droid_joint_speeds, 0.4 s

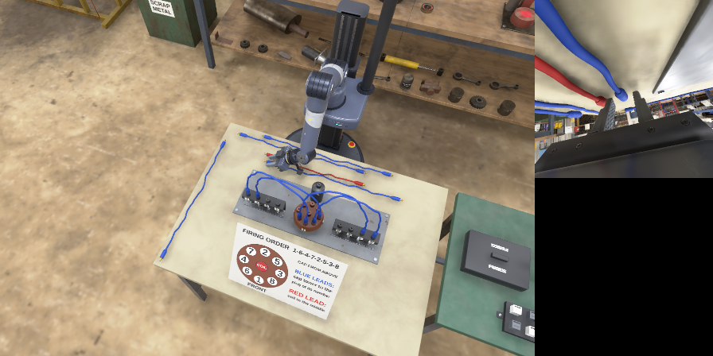R joints -1 59 97 -72 54 -30, 468 -161 23, 2 -76 -64, 100 3 -1, 34. Torso joints 539. Base. Camera 1329 211 1529, -45 -20 -87, -37 93 -3

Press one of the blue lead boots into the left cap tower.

[0.01, 0.05, -0.02, -0.03, -0.01, 0.04, 0.69, 0.000, 0.000, 0.000, 0.000]
